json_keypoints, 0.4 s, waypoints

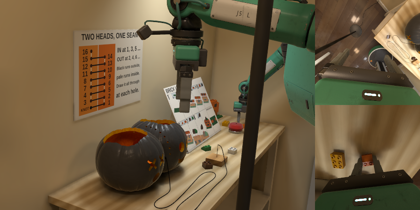R 127 -753 779, 0 0 -100, -99 16 0, 32. L 566 418 1164, 0 0 -100, 0 -100 0, 110. Base. Camera 636 1219 1345, -2 -97 -24, -100 1 5
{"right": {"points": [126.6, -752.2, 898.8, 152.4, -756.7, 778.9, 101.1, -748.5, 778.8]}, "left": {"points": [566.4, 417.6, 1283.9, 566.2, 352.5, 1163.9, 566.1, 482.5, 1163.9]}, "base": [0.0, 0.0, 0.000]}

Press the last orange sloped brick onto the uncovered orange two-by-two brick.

{"right": {"points": [127.1, -753.0, 901.9, 147.0, -756.5, 781.9, 107.0, -750.0, 781.9]}, "left": {"points": [566.6, 417.5, 1283.8, 566.4, 352.5, 1163.8, 566.3, 482.5, 1163.8]}, "base": [0.0, 0.1, 0.000]}
